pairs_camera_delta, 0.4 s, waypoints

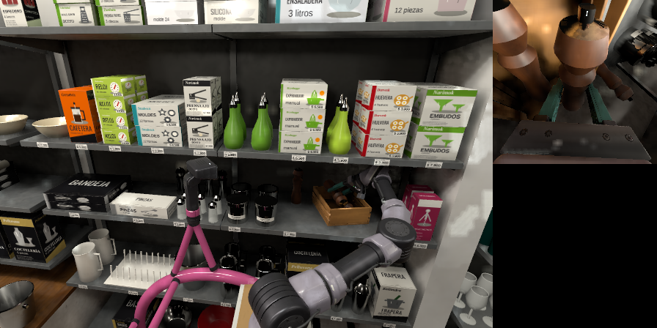R 437 144 1353, -54 42 72, -80 -52 -30, 41. Camera 741, 0 -93 -38

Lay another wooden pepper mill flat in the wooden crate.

position x=+2 y=+41 z=+17 rotation rx=+1.3 ry=+6.2 rz=-15.3 grip=-10
